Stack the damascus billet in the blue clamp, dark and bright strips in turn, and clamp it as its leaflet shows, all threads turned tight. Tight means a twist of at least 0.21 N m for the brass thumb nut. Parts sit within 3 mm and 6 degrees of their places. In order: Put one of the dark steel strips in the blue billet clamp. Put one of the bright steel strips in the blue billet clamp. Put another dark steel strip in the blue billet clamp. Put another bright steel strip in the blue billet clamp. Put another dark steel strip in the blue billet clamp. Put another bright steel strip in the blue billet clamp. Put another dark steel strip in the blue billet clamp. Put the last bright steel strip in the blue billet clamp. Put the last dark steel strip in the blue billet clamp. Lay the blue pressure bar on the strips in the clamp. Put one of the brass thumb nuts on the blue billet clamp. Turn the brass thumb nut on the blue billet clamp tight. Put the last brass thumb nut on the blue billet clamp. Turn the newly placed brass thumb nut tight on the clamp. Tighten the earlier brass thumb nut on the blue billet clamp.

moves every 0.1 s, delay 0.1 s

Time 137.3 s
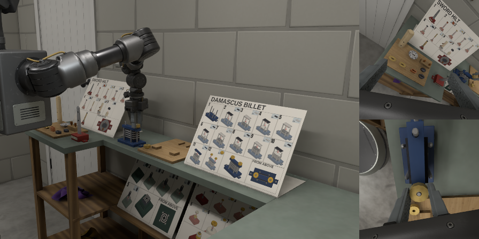C513 R451598639500600500566501575031e465502585 L292533684560564548579464449110e218462602

R501501500500557500500
R501501500500557500500
R501501500500557499500
R501501500500556499500e501504500
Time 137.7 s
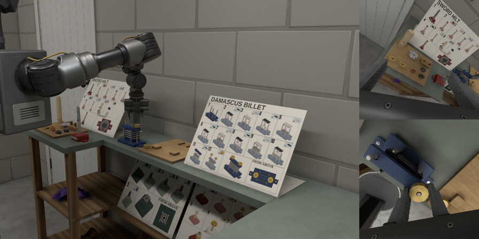C513 R450598639500600500600500501031e467506584 L292533684560564548579464449110e218462602

R501501500500556500500e500500500
R501501500500556500500
R501501500499557500500e499499501
R502501500499557500500
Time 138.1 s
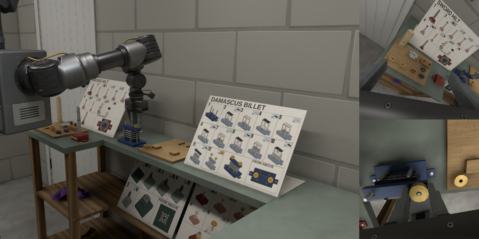C513 R450598639500600500570500429031e468508584 L292533684560564548579464449110e218462602

R502501500499557499500e498496501
R502501499499557499500
R502501499499557499500e500500500
R502501499499556500500e499499501
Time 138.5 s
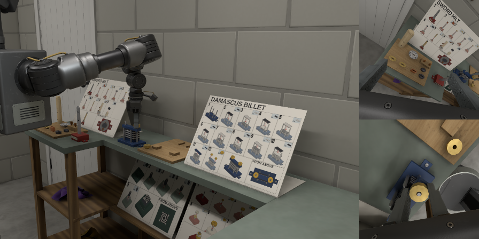C513 R450598639500600500494500400031e467508584 L292533684560564548579464449110e218462602

R502501499499556500500
R502501499499557500500e499497500
R502501499499557500500
R502501499499556500500e499499501
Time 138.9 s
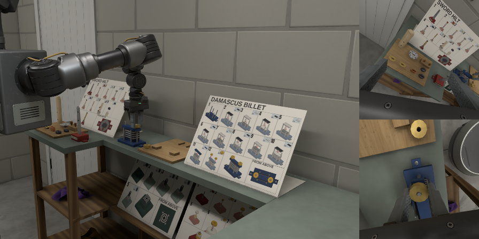C513 R450598639500600500423500436031e468508584 L292533684560564548579464449110e218462602

R502501499499556500500e499499501
R501501499499557500500
R501501498499556500500e500500500
R501501498500557500500e500499500
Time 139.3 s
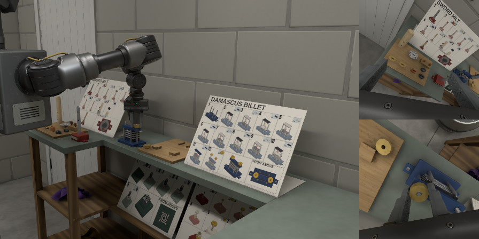C513 R450598640500600500401500513031e468508584 L292533684560564548579464449110e218462602

R501501498500553500500
R501501498499534500500
R500501499
R501501499500502500500
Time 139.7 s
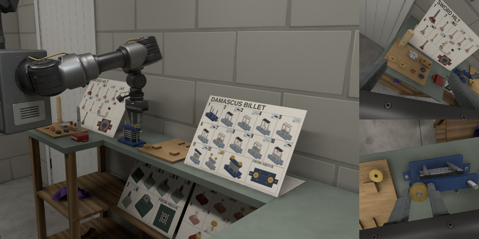C513 R451598639500600500426500567031e468509584 L292533684560564548579464449110e218462602

hold
hold
R500501499500498500510
R500500499500492500500
R500500499500474500500
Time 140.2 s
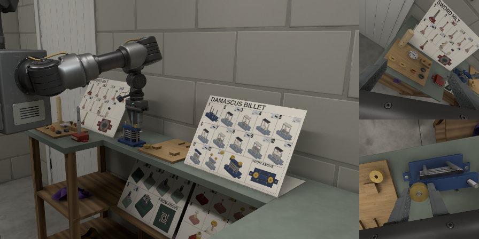C513 R451598639500600500425500566035e468509584 L292533684560564548579464449110e218462602

R500500500500455500500e496489501
R499500500500446500500
R499499500500444500500 L499500500
R500499500500443500500
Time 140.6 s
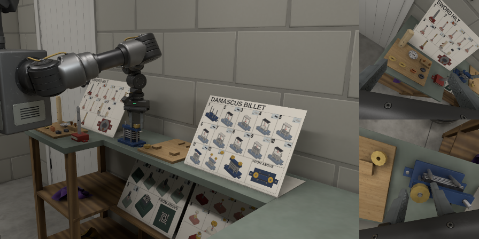C513 R451598639500600500402500519041e467506585 L292533684560564548579464449110e218462602

R500499500500444500500e494487502
R500500500500444500500
R500500500500444500500
R500500500500444500500
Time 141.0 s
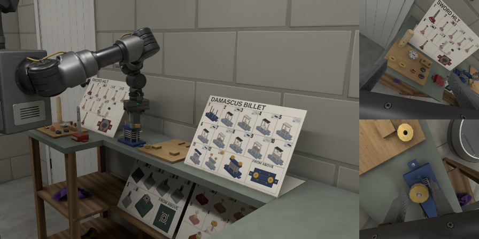C513 R451598639500600499419500441041e465502586 L292533684560564548579464449110e218462602

R500500500500444500500e498496500
R500499500500445501500e501501499
R500500499500444501500
R501500500500444500500e500498499
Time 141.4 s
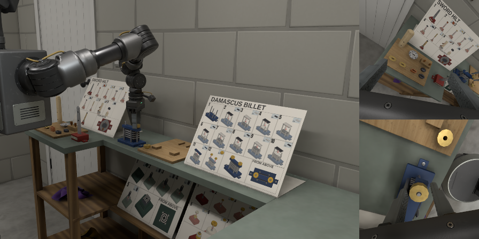C513 R450598639500600499488499401041e464500586 L292533684560564548579464449110e218462602

R501500500500445500500e501501499 L500500500
R500500500500445500500
R500500500500444500500e501501499
R500500500501443500500
